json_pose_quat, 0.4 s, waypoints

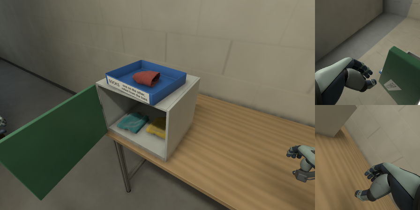R 545 -317 229, 25 -1 -97, 97 0 25, 45, tips 12 10 105, 18 68 105, 3 68 105, -11 69 102. L 320 617 330, 74 -52 -41, -34 24 -91, 13, tips 13 -26 104, 17 -52 105, 3 -52 105, -10 -53 102. Base. Head 17 36. Camera 137 29 673, 78 24 -58, 30 -95 0
{"right": {"position": [0.545, -0.317, 0.229], "rotation": [0.091, 0.702, 0.701, 0.085], "gripper": 0.045, "thumb": [0.012, 0.010, 0.105], "index": [0.018, 0.068, 0.105], "middle": [0.003, 0.068, 0.105], "ring": [-0.011, 0.069, 0.102]}, "left": {"position": [0.320, 0.617, 0.330], "rotation": [0.249, -0.386, 0.747, -0.481], "gripper": 0.013, "thumb": [0.013, -0.026, 0.104], "index": [0.017, -0.052, 0.105], "middle": [0.003, -0.052, 0.105], "ring": [-0.010, -0.053, 0.102]}, "base": [0.000, 0.000, 0.000], "head": [0.302, 0.621]}

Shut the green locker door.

{"right": {"rotation": [0.091, 0.702, 0.701, 0.086], "index": [0.018, 0.067, 0.105], "middle": [0.003, 0.067, 0.105], "ring": [-0.011, 0.068, 0.102]}, "left": {"position": [0.319, 0.606, 0.302], "rotation": [0.248, -0.387, 0.748, -0.478], "gripper": 0.014, "thumb": [0.013, -0.026, 0.105], "middle": [0.003, -0.053, 0.105]}, "base": [-0.001, 0.000, 0.000], "head": [0.301, 0.622]}
